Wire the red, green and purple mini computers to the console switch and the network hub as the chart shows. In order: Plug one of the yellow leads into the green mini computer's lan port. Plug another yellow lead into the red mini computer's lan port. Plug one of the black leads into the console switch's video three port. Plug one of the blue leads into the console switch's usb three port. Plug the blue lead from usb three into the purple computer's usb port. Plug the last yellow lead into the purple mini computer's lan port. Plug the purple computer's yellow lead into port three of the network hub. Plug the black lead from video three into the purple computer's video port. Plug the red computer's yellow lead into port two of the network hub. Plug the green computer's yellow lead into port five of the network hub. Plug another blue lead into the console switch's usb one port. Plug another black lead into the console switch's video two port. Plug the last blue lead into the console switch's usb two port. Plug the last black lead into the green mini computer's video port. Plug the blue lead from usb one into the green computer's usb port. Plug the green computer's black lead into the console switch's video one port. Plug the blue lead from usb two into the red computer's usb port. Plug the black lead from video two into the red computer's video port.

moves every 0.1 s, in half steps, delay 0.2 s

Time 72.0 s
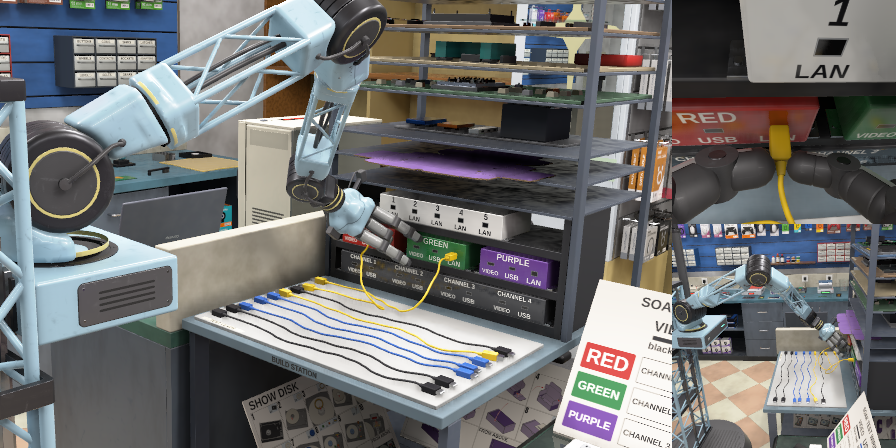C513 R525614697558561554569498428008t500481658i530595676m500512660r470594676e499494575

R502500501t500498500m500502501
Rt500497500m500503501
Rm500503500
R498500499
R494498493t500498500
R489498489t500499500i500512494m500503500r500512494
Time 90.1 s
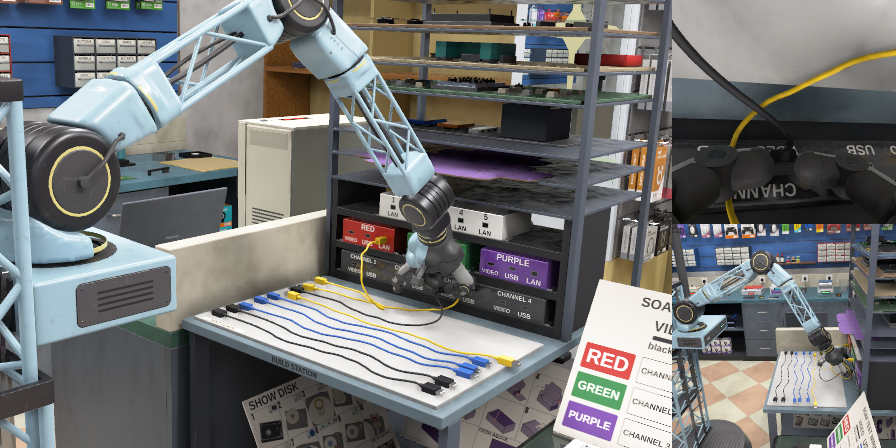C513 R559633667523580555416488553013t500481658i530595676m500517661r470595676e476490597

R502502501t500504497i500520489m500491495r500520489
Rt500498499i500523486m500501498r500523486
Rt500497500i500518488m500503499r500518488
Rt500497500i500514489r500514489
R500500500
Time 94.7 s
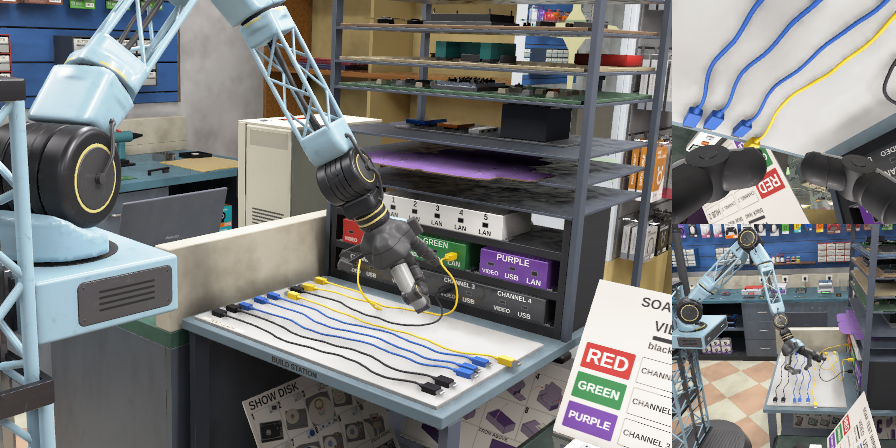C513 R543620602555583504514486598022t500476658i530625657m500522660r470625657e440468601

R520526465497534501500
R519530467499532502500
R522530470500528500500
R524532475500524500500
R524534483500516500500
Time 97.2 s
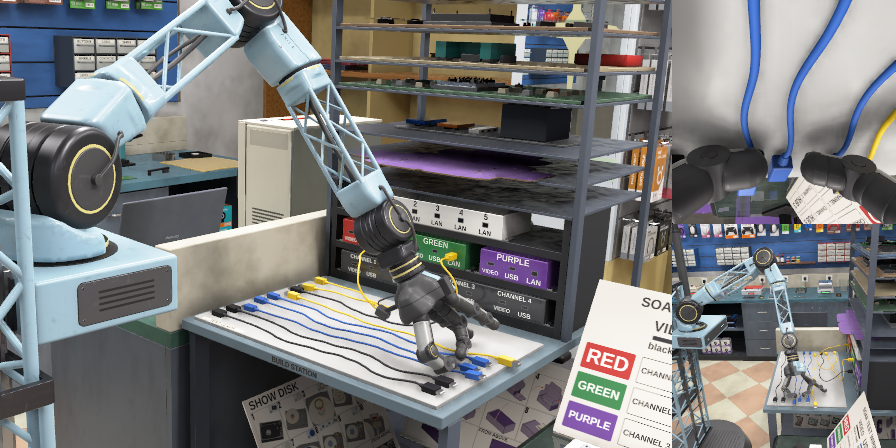C513 R557643587550584481552488584021t500477657i530625657m500522660r470625657e457490611

hold
Rt500502502m500497500
Rt500503501m500495500
Rt500503501
Rt500498501m500495500
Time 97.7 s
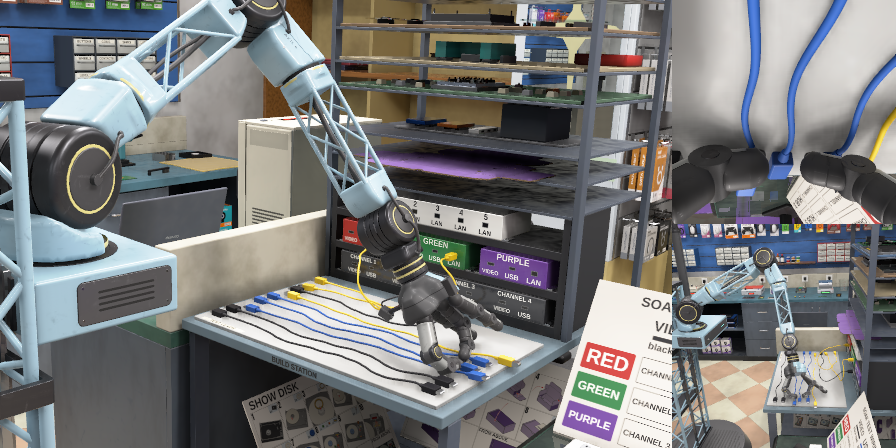C513 R557643586550585481553488584018t500479657i530625657m500520660r470625657e457491611

Rm500495500
Rm500495500
Rm500495500
Rt500500501m500499499
Rt500502501i500495504m500498499r500495504
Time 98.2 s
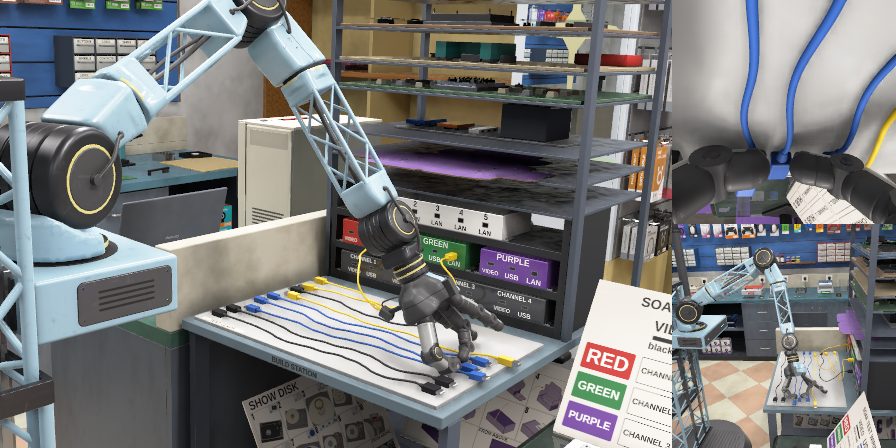C513 R558643586550585481553488584011t500478656i530625657m500513660r470625657e458491611

Ri500493506m500498499r500493506
Ri500493506m500498499r500493506
Ri500493506r500492506
Rt500502501i500493505m500497499r500493505
hold
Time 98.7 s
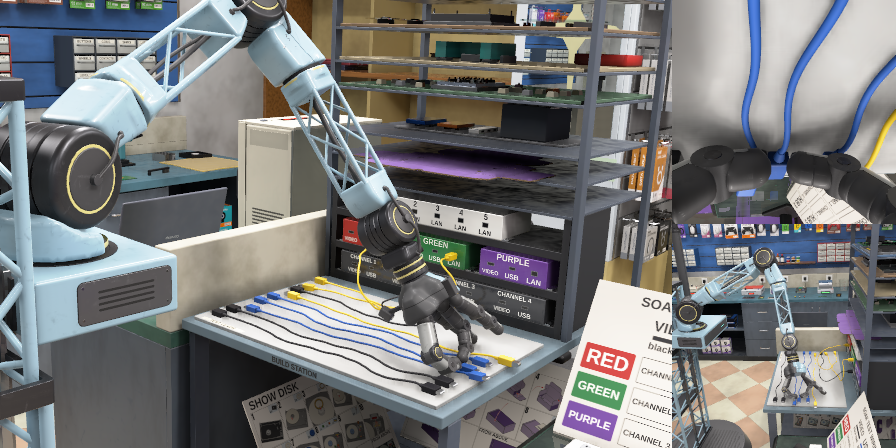C513 R558643586550585481553488584010t500479656i530618663m500512660r470617663e458491611

Rr500496503
Ri500496502
hold
R505502498t500504499i500497502m500494497
R505500498t500507497i500495503m500489494r500497502
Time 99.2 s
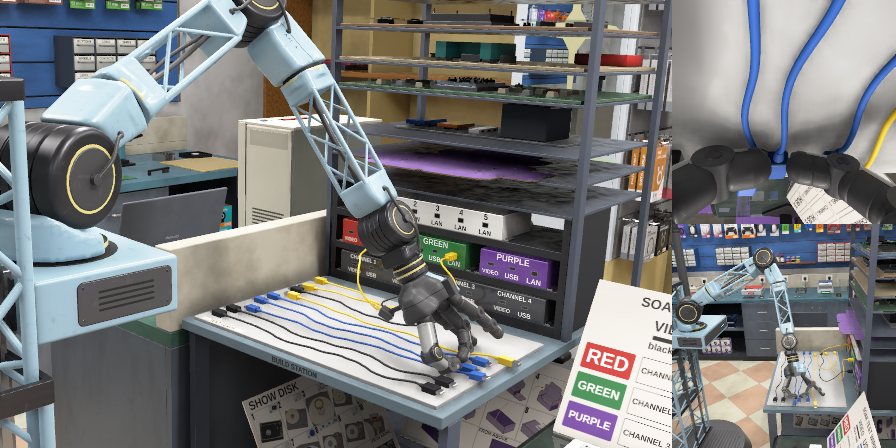C513 R557643586550585481553488584009t500479657i530613666m500512660r470611667e458490611

R504496500t500510496i500494504m500486492r500494504
R503490499i500492505r500492505
R503482499i500492505m500485492r500493504
R501474498t500510495i500492505r500494503
R500476500i500492504r500495502
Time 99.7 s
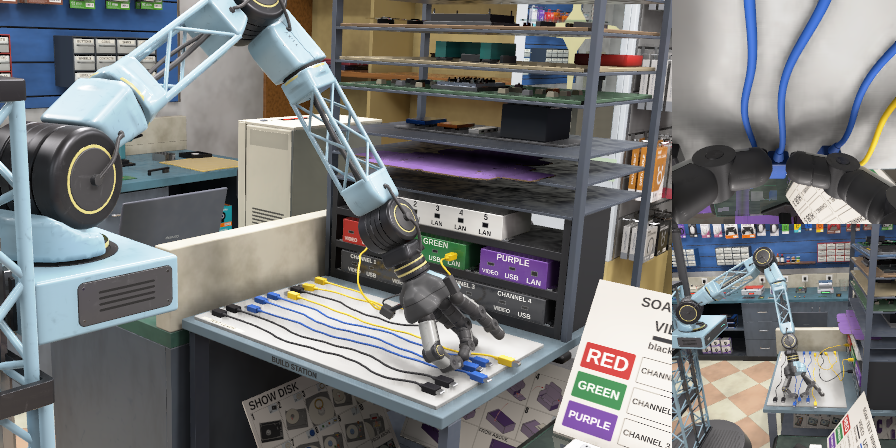C513 R558642586550584481552487584009t500480658i530607670m500512660r470605671e458490610

Ri500492504r500495502
Ri500493503r500495502
R500500500
Rr500497502
R500492500
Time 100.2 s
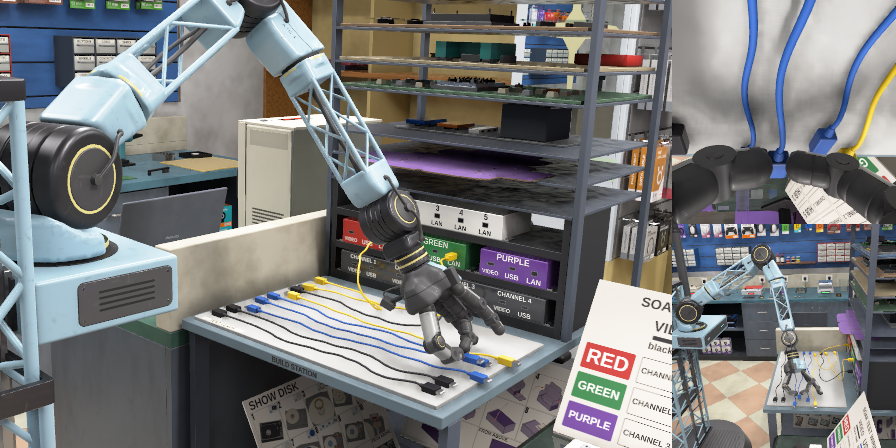C513 R558638586550584481552488584008t500480658i530595676m500511661r470597675e456486609

R500480500
R499462502
R496448505500498500500
R493438512499490497500
R488434519499478497500
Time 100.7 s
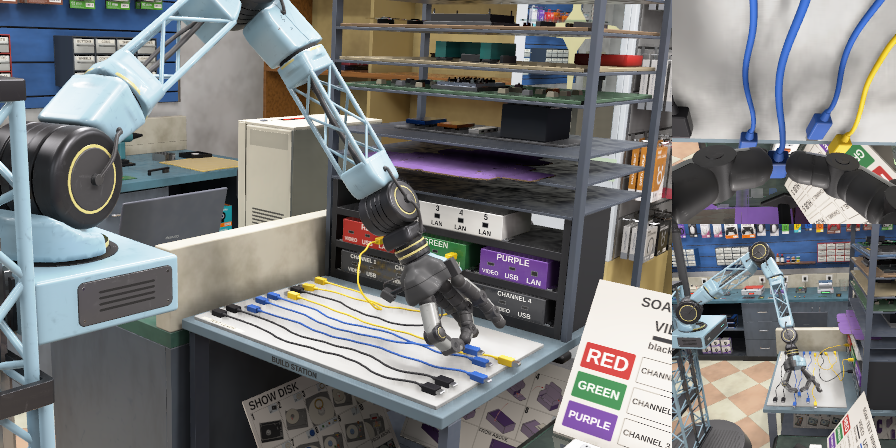C513 R558633586550584482552487584008t500480658i530595676m500511661r470595677e455483607

R486440525498470499500
R487452529500466500500
R486466531499466497500
R485476535499466497500
R482484536501466498500
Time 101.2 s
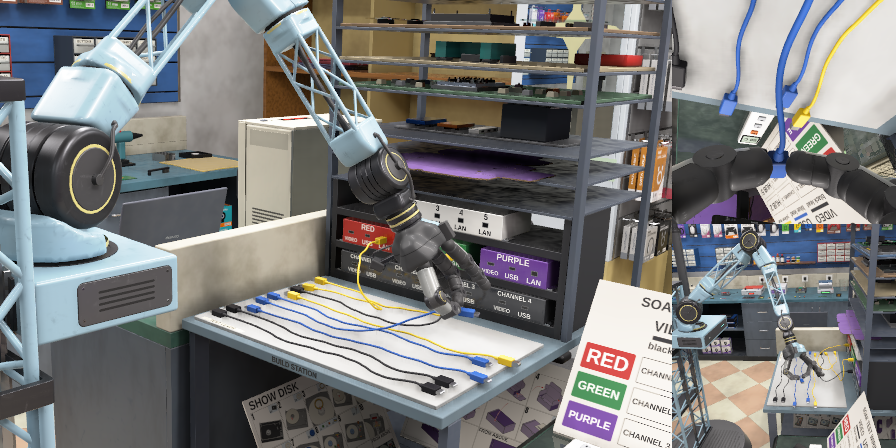C513 R555618592555584493531487594008t500480658i530595676m500511661r470595677e448469599

R485488535501466498500
R487492534501464498500
R486498536500464500500
R486502536500466500500
R489504534501466498500
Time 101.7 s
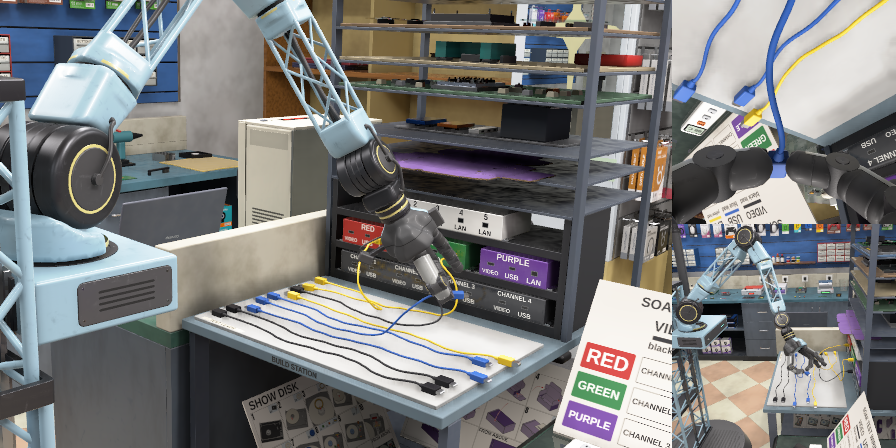C513 R551614603556582512497488599008t500480658i530595676m500511661r470595677e448462592

R486506536501464498500
R488508536500464500500
R491510535500466500500
R492512538501466498500
R491514540501464498500
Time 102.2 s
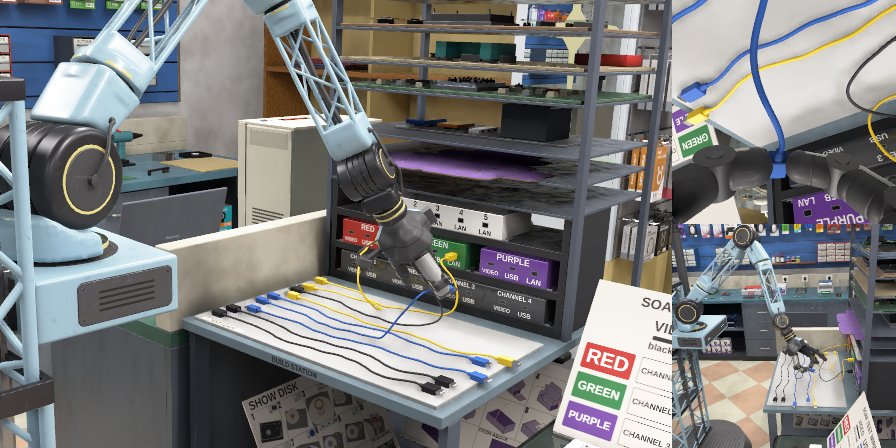C513 R548616613550582528466489593008t500480658i530595676m500511661r470595677e453461587

R494514538501464498500
R497516537500466500500
R498518540500466500500
R499518542500464500500
R504520540501466498500e536524496
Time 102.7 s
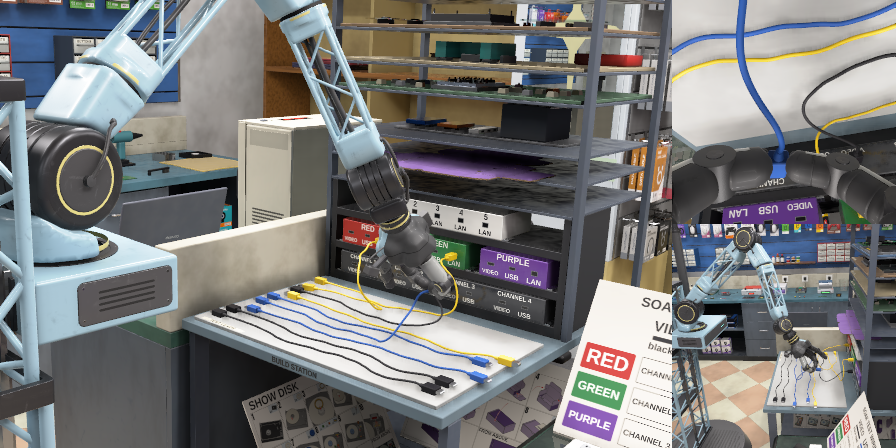C513 R546620623542581541441490580008t500480658i530595676m500511661r470595677e459463586

R509520538501468498500e536528501
R513520539500472500500e537528499
R528520545502480501500
R546528554
R553530563
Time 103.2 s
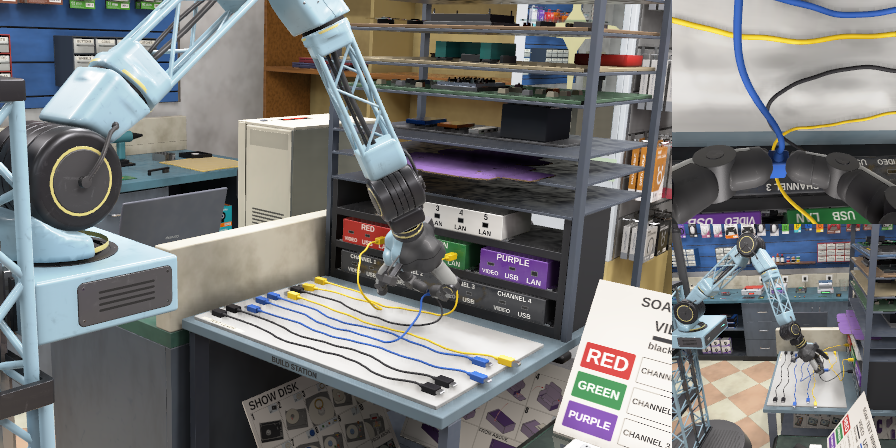C513 R549625635529581551420491560008t500480658i530595676m500511661r470595677e471471585

R550528560
R545522551
R537520544
R531518537
R525512529
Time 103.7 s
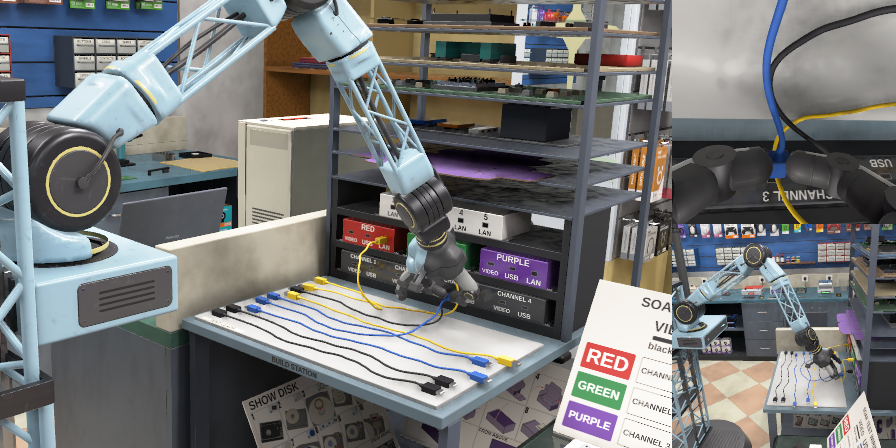C513 R561632649528581552420490559008t500480658i530595676m500511661r470595677e479483589

R517508517
R507502509
R501500503
hold
hold
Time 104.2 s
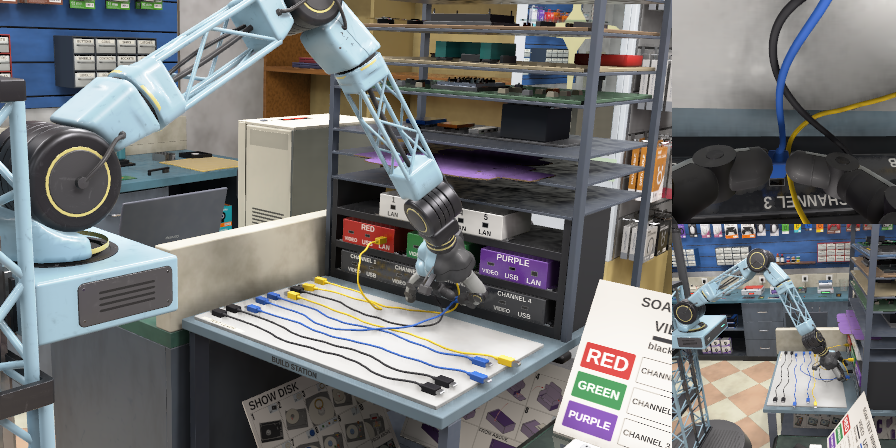C513 R565634654529581552420490559008t500480658i530595676m500511661r470595677e481486590

R502500505
R505498510
R506498513
R506498513
R505498510
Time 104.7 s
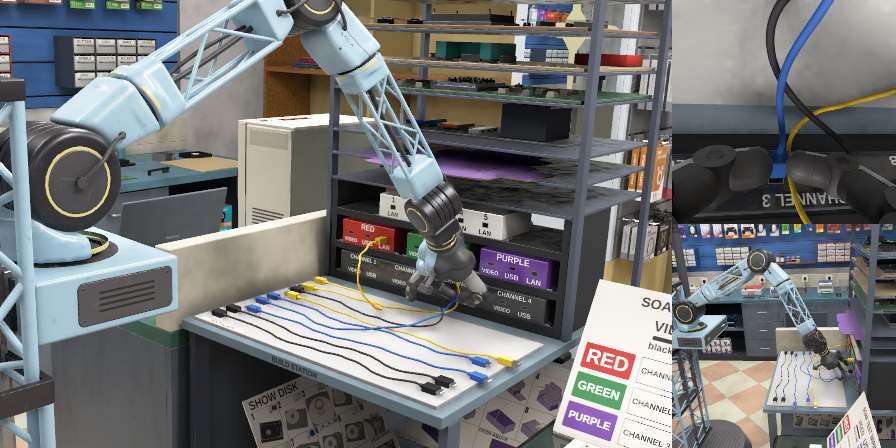C513 R566634655529581552420490559008t500480658i530595676m500511661r470595677e481487590

R503500508
R505500504
R505500504
R505498504
R504498506
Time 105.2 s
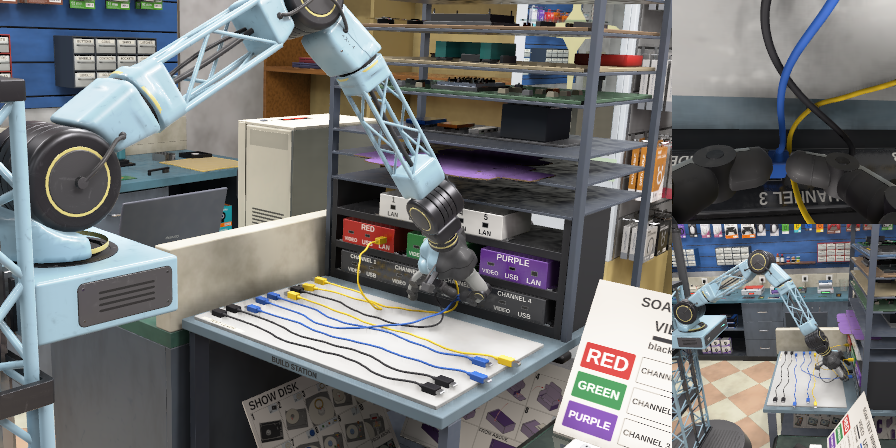C513 R567634657529581552420490559008t500480658i530595676m500511661r470595677e482488591

R504498506
hold
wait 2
R504498506501500498500t500514492i500502500m500478485r500501499
R507498509503498497500t500517490i500501500m500474481
R508498512508496495500t500518490m500473481r500500499
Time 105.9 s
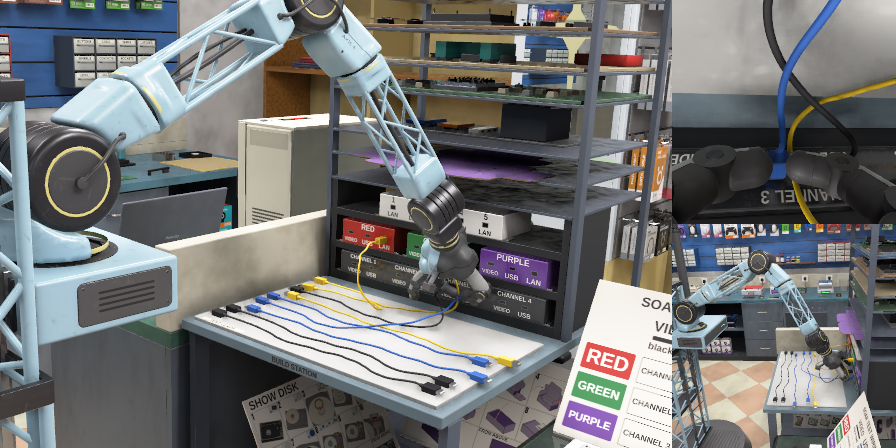C513 R567634657529581552420490559008t500480658i530595676m500511661r470595677e482488591

R508498512512496492500i500499500
R508496512512496492500
R510498514512496492500
R511498515509496493500
R510500512507498494500
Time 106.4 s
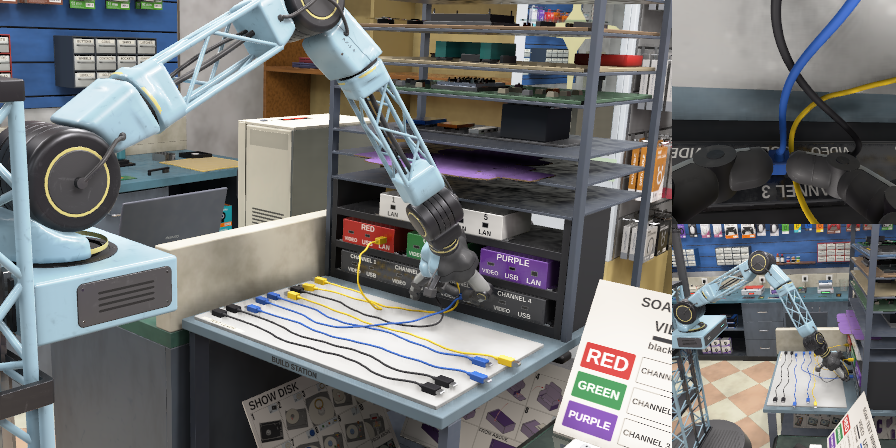C513 R568633658532575558418491557008t500480658i530595676m500512661r470595676e482490592

R511498515
R513500518503498499500
hold
hold
R505500508
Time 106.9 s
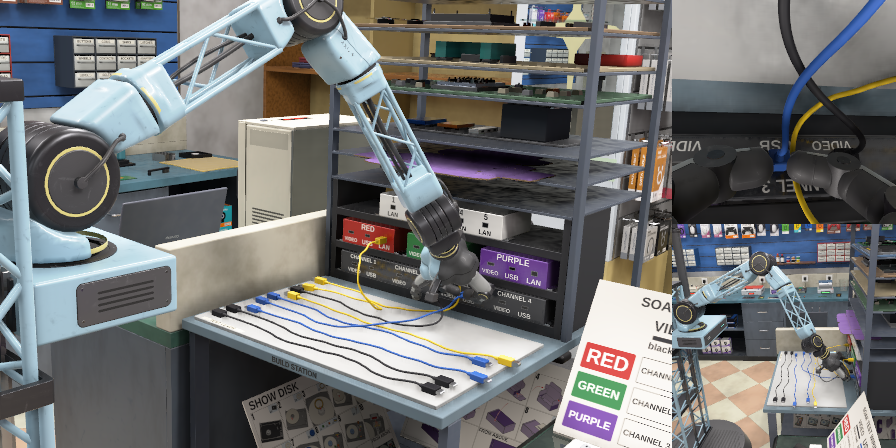C513 R569633659533572561417491555009t500480658i530595676m500512660r470595676e482491592

R501500503500500500500t500518490
R502502501t500514493i500507497m500479487r500508497
Rt500507497i500517491m500493495r500519490
Rt500501499i500525485m500503499r500523486
Rm500505499r500522484
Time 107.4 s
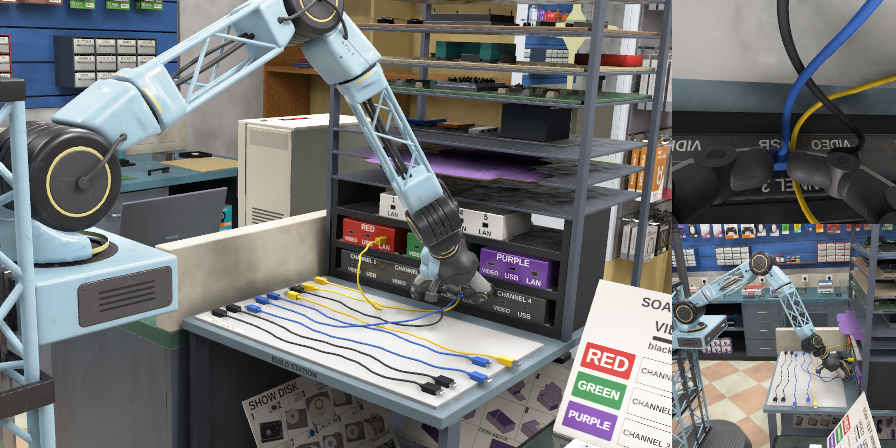C513 R569633659533572561417491556008t500481658i530598674m500512661r470599674e482491592

R501500503i500514489m500505500
R500498500i500507494m500504500
R496496494t500498501
R492492488i500504496r500502499
R487486482t500495500i500502498m500504500
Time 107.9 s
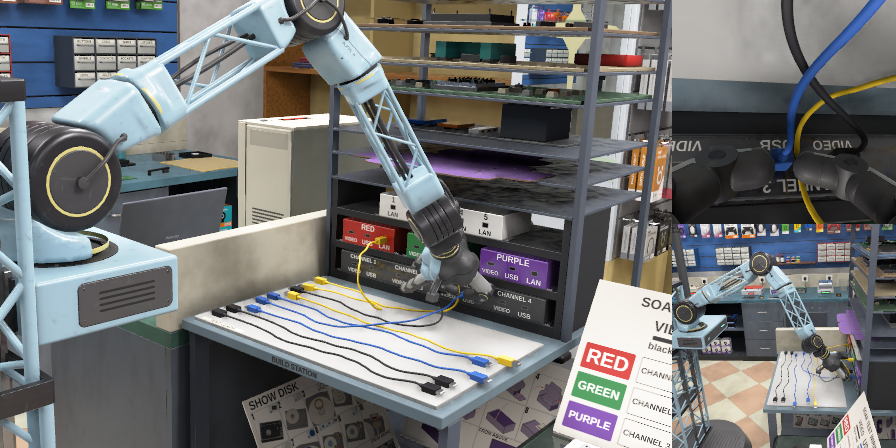C513 R569633659533572561417491555013t500481657i530621660m500517660r470623658e482491592

R485482477
R481478471i500503497
R480480469t500498500
R486486480
hold
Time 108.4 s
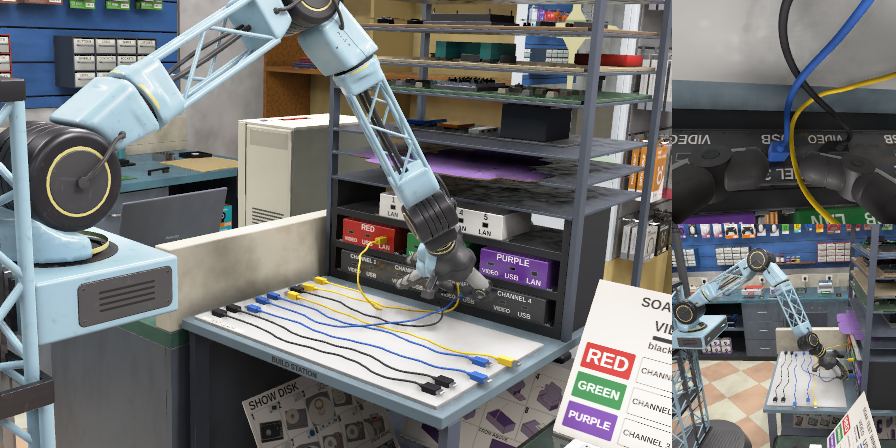C513 R565629653533572561417491555021t500477657i530622659m500521660r470625657e479484590

hold
hold
R492494488
R483490478
R475484471
